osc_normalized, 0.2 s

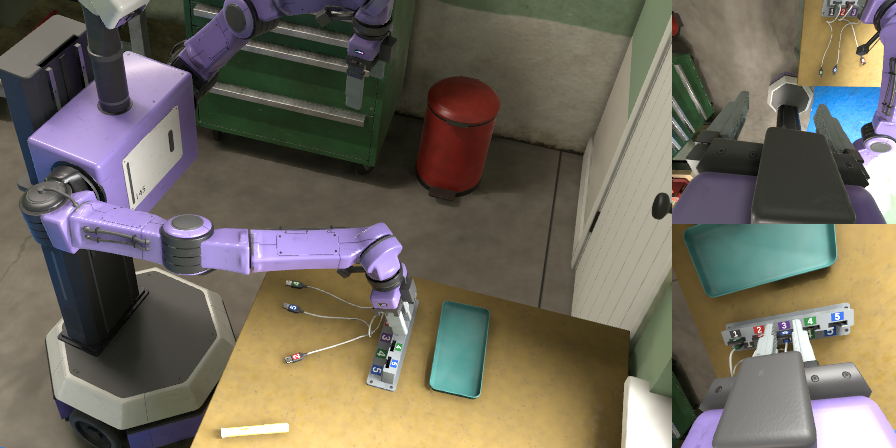R 727 -61 70, 33 5 -94, 17 -99 0, 25. L 522 155 424, 0 0 -100, 0 -100 0, 94. Camera 959 -1032 1407, -25 63 -73, 90 43 6

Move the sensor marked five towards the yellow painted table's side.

[-0.002, -0.005, 0.094, 0.000, 0.000, 0.000, 1.00, 0.000, 0.000, 0.000, 0.000, 0.000, 0.000, -1.00]
